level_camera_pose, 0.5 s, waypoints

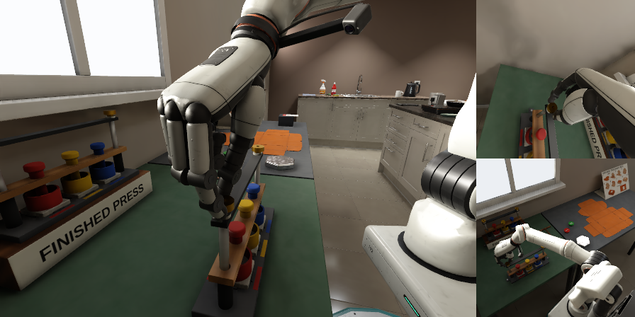R -21 141 263, -1 100 0, -70 0 -71, 0, tips 5 52 177, 36 84 178, 9 63 98, -14 59 88, -31 57 79. Base. Camera 337, 0 33 95, 100 0 0
R495535316499600500430500429000t500500500i500500500m500500500r500500500l500500500 B500500500

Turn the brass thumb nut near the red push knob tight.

Rt517503498i487497497m500500499r500500499
